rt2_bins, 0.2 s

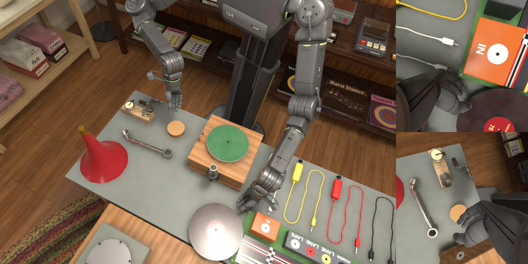R 472 -57 172, 56 50 -67, -50 -45 -74, 19, tips 12 23 105, 18 55 106, 3 55 105, -10 55 102, -23 57 92. L 567 390 37, 79 -22 -57, 55 -14 82, 20, tips 13 -23 105, 18 -56 105, 3 -56 105, -10 -56 102, -23 -58 92. Base. Camera 869 400 989, -41 -32 -85, -65 76 3

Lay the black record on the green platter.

0 128 128 128 128 128 128 195 128 128 128 128 128 128 128 128 128 128 128 128 128 128 128 138 125 127 128 128 128 190 128 128 128 128 128 128 128 128 128 128 128 128 128 128 128 128 128 128
